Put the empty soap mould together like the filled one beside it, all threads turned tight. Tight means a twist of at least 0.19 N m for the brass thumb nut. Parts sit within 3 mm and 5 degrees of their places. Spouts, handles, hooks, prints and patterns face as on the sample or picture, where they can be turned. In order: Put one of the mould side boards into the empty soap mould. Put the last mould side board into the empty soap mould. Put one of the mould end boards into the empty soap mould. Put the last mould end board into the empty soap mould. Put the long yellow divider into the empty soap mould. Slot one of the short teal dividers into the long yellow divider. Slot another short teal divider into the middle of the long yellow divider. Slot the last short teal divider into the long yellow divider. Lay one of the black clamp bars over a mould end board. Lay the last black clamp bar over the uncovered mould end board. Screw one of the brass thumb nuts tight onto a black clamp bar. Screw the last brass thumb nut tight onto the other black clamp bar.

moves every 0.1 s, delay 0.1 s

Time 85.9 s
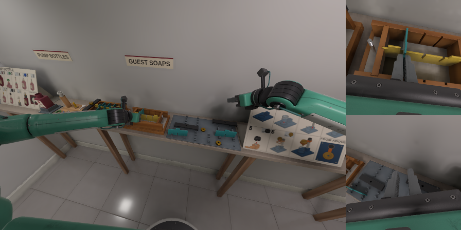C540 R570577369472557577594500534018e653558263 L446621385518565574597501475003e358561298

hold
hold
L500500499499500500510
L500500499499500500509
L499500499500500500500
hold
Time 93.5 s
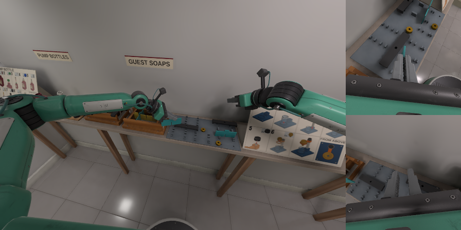C540 R570578369472557577594500534018e653558263 L502606364575565516520501402003e378557317

L473492517500481500500e488484489
L473492517500482500500e490487490
L472494518500481500500
L472495517500481500500
L472495517500481500500
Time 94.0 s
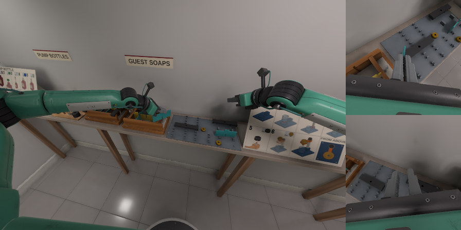C540 R570577369472557577594500534018e653557263 L488602374565565540552501415003e371548311

L472496517500481500500
L471498517500481500500
L472498516500481500500
L472499516500481500500
L473501515500481500500e498505499
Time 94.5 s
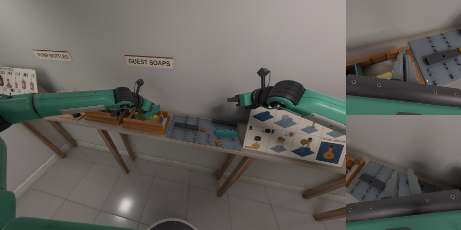C540 R570577369472557577594500534018e653557263 L473600384547565560578501438003e366550307

L474501514501481500500e499504500
L476502513501481500500e501504502
L479505511500482500500e503506504
L482507509500483500500e507505507
L489509504500488500500
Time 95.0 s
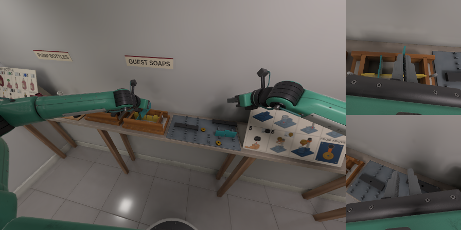C540 R570577369472557577594500534018e653558263 L461603391524564573595501467003e366553307

L496509501500494500500
L499506499500497500500
hold
hold
hold
L500501499500501500500
